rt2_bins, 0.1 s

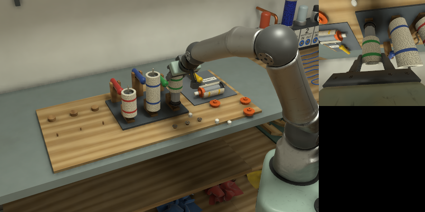R 523 -177 178, 49 -49 -72, 71 70 0, 55. Base. Camera 144 995 825, 30 -79 -54, -94 -35 -1

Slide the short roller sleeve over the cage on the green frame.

0 128 128 127 128 128 128 139 128 128 128
